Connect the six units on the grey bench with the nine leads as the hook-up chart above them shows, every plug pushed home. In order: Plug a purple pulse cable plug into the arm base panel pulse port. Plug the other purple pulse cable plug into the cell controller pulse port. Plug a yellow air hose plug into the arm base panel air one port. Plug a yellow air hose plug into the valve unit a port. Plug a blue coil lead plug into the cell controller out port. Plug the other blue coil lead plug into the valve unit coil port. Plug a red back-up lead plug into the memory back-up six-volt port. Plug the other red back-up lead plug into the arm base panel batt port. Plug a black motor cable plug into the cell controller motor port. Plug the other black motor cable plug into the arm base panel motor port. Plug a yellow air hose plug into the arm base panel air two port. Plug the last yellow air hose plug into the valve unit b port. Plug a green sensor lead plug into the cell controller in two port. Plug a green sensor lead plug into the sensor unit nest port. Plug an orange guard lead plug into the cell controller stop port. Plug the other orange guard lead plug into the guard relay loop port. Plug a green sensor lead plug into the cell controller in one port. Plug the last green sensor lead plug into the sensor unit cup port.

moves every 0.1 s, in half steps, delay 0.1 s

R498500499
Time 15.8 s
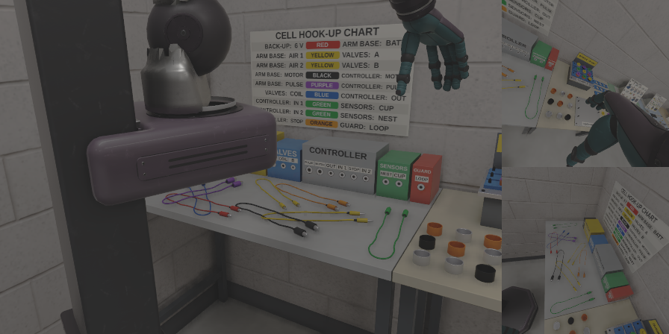C517 R578522432500600500584500554096t515488623i521606624m504606625r487607622l472604602e495411395

R498502499
R498510499e500510500
R499522497e500524500
R499536497e497538501
R499548497e500550500
R498560499e506556499
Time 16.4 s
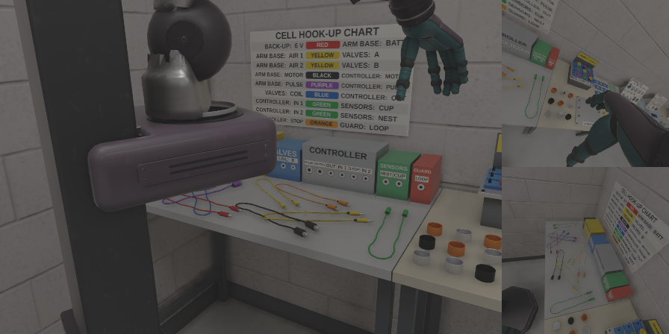C517 R578526432500600500584500554096t515488623i521606624m504606625r487607622l472604602e495416395

R498566499e508558498
R498566499e508558498
R498562499e506558499
R499556497e500556500
R498556496e500556500
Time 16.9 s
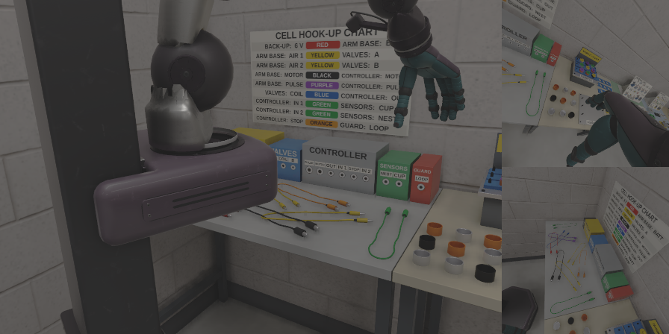C517 R578539432500600500584500554096t515488623i521606624m504606625r487607622l472604602e496427395

R499554497e497556501
R498556499e498558499
R498556499e498558499
R498558499e500558500
R498558499e500558500
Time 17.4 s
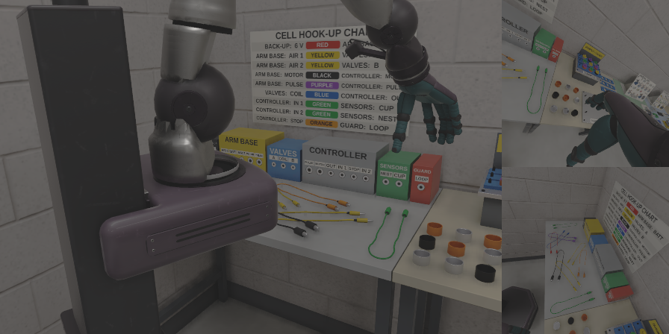C517 R578550432500600500584500554096t515488623i521606624m504606625r487607622l472604602e496438395

R498558499e500558500
R499556497e500558500
R499554497e498556499
R499554497e500556500
R498554499e500556500
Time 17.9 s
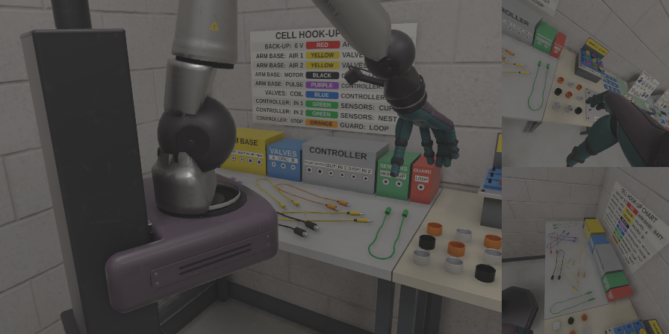C517 R578561432500600500584500554096t515488623i521606624m504606625r487607622l472604602e496450395

R498554499e499556502
R498556499e500556500
R498552499e494556501
R498544499e489556502
R498530499e489542502
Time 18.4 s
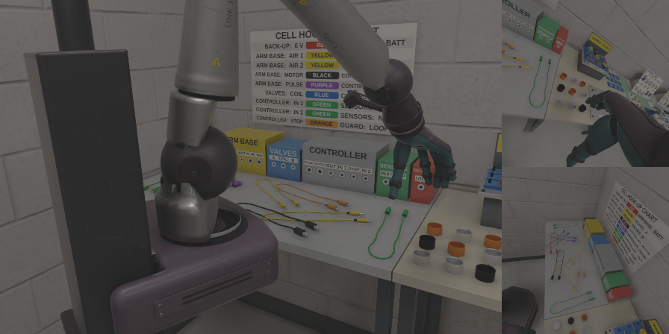C517 R578572432500600500584500554096t515488623i521606624m504606625r487607622l472604602e496461395

hold
hold
hold
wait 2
R499500497i499500500m500491500r500498500
Ri497500500m500470494r500475500l501490505
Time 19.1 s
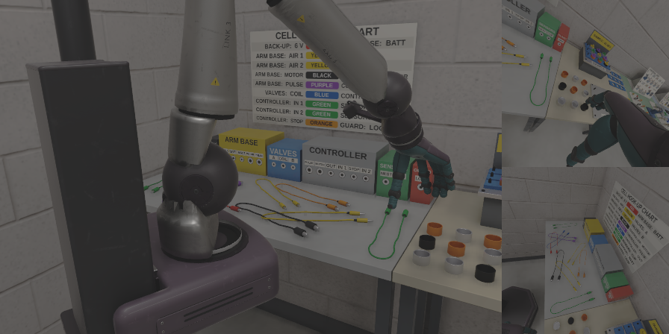C517 R578575432500600500584500554096t515488623i521606624m504606625r487607622l472604602e495464395

Ri495500500m501447474r501445484l504460505
Ri495500500m502448453r502440459l507438484
Rm502469456r503460446l506447457
Rm501490474r502486464l503474455
Rl500497472
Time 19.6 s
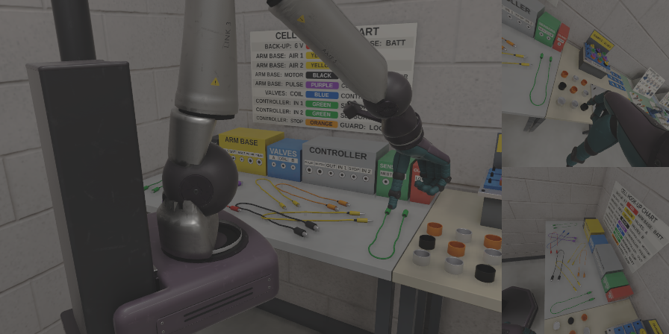C517 R578575432500600500584500554072t515488623i515605624m506544579r490540576l479538578e495464395

Rr500500498l500500493
Rm500500499r500501496l500501496
R494502508502504501500t500509502i500485502
R483506527503512502500t500512501i500483498r500500497
R474512545505520503500t500512501i500485496
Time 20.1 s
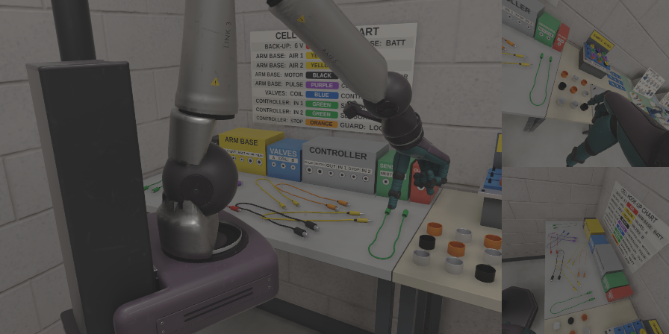C517 R578575432500600500584500554064t515492624i515597625m506544574r490541567l478539560e495464396

R468514553508522503500t500510498i500488485
R468514553508522503500t500510493i501488485
R470512550508522503500t500512485i501489488
R470512550506522502500t500511484i501490495
R471512548506522502500t501511488e485502543
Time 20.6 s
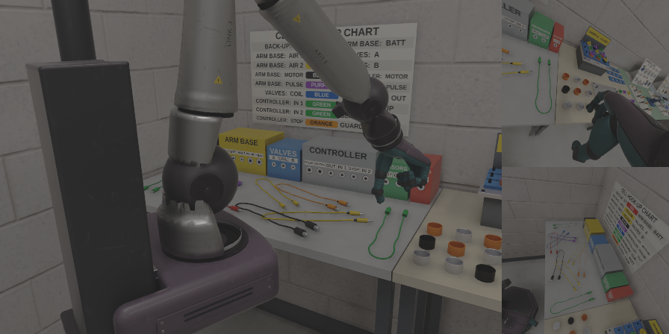C517 R572578443497600505591501541033t516512615i516575608m506544574r490540566l478539559e493463402

R471512548506522502500t501511495
R472512547508520503500t501510498i500496500
R472512547508520503500t500503499
R472512547508520503500i500497500
R469512552509522501500t500499500
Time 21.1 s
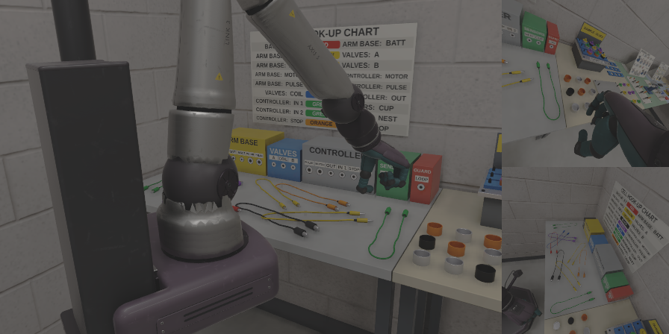C517 R567581452497600509596501527017t517524606i517568608m506544574r490540566l478539559e489464412

R463514560509526501500t501503500i500499500e451518581
R459516569510530500500e441524588
R454520580512534501500t501503499i501495498m500500499r500500499e426534600
R445524593514540500500t500501500i500498500m501500500e404550611
R439526606516546499500t500505499i501494498m500500498r500500498l501500498e386566615
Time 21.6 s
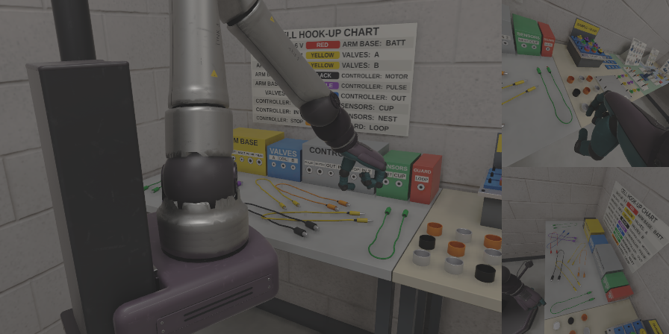C517 R560584465498599516600500508013t518527606i518565607m506544574r490540566l478539559e477470430

R432528616517548497500t500500501i500502501m500500501r500500501l501500500e375580610
R429530616517550497500r500500501e374592600
R429530616517550497500i499504501
R429532616517550497500
R428532618518550495500
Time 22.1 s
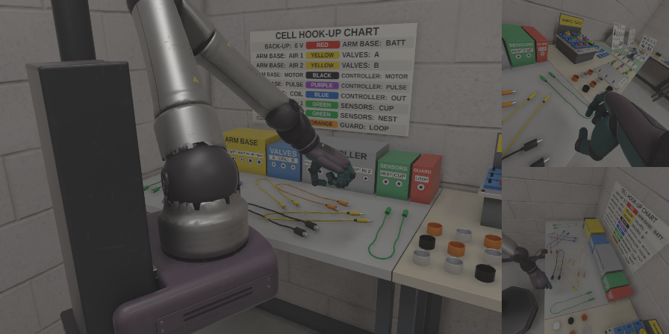C517 R547590489507596526597500475013t518527606i517566607m506543574r490540566l479539559e453487449

R428532618516550494500
R427532620517550493500
R429532619516550491500
R428532621514550490500
R429532619514550490500
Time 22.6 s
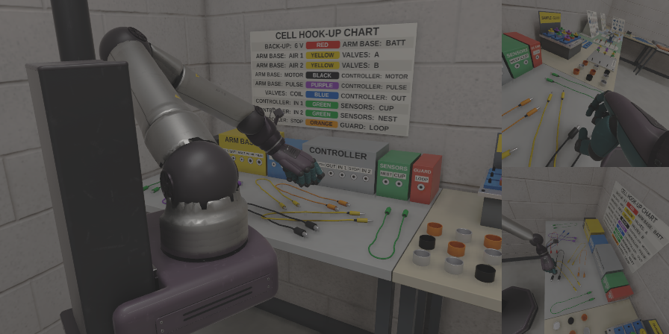C517 R533596513522592532583500444013t517527606i517567608m506544574r490540566l479539559e437511460

R429532616511550491500
R437530605511544491500
R448524586508536491500
R463516560506526495500
R480508532
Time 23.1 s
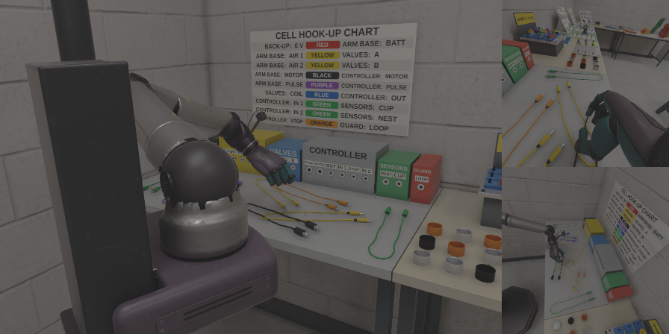C517 R521601534538588529562499421013t517527606i517567607m506544574r490540566l479539559e438530469

hold
hold
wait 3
R499498497
R499496494
hold
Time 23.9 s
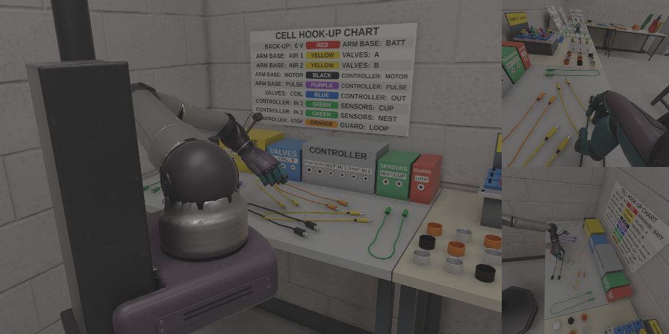C517 R520602537539587528558500419013t517527606i517567607m506544574r490540566l479539559e440532470

hold
hold
hold
B501502502
B502510507
B505522514
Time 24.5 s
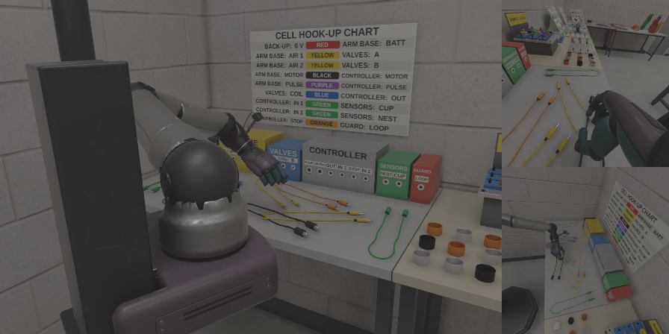C517 R519602537539587528559500419013t517527606i517567607m506544574r490540566l479539559e438531471

B508535522
B510546530
B511553535
B512557537
B512558538
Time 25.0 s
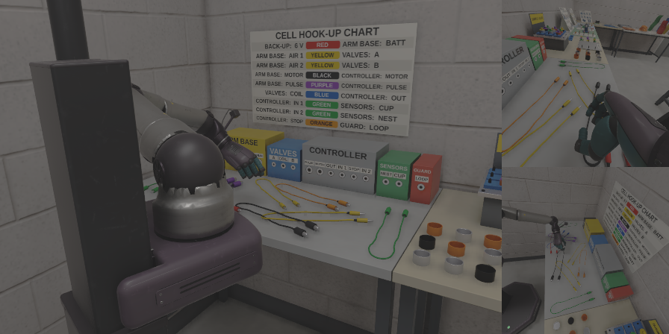C517 R496602562536588532566500425013t517527606i517567607m506544574r490540566l479539559e421532490

B512556537
B511551534
B509543528
B507533522
B504521514
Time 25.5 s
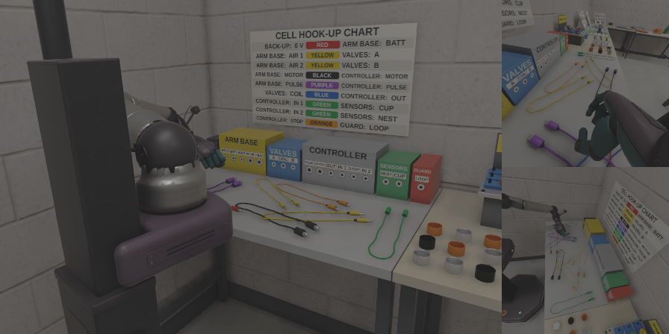C517 R465602589532588536574500433013t517527606i517567608m506544574r490540566l479539559e400531507

hold
hold
B500500500
B501502502
B502504503
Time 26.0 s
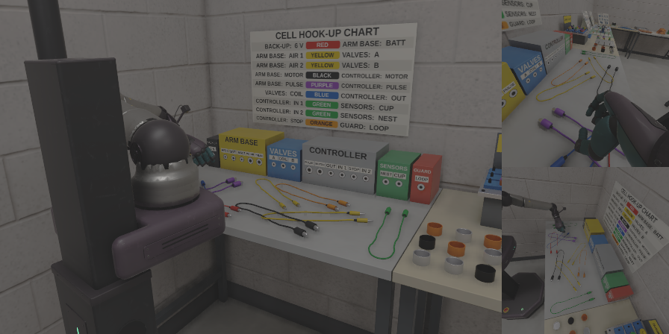C517 R461602591532587537576500435013t517527606i517567608m506544574r490540566l479539559e398531508

B502505503
B501505503
B501506503
B501507504
B502508505
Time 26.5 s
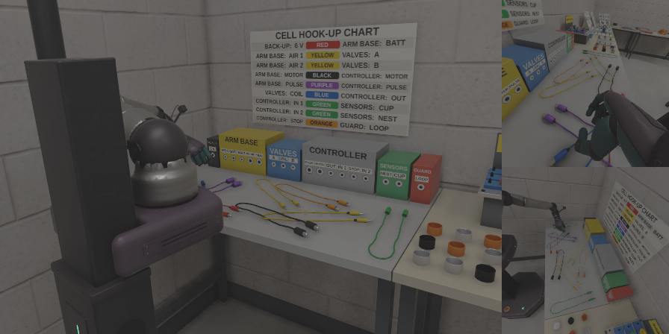C517 R457602594531587537576500435013t517527606i517567608m506544574r490540566l479539559e395531510

B502508506
B502508506
B502509506
B503510506
B503511507
